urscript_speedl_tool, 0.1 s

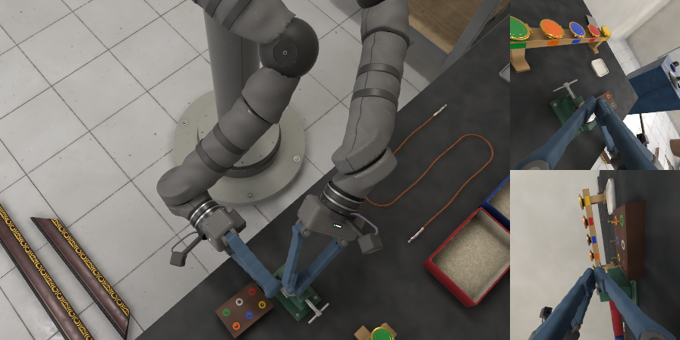R 35 813 129, 68 0 -73, 0 100 0, 0. L 71 791 130, -41 62 -67, -87 -50 7, 0. Camera 880, 1 92 40, 100 -1 0

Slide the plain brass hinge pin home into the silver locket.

speedl(in_tool([0.001, -0.001, 0.016, 0.00, 0.00, 0.00]), a=5) # right
rq_move(255) # right
speedl(in_tool([0.000, 0.000, 0.000, 0.00, 0.00, 0.00]), a=5) # left
rq_move(255) # left
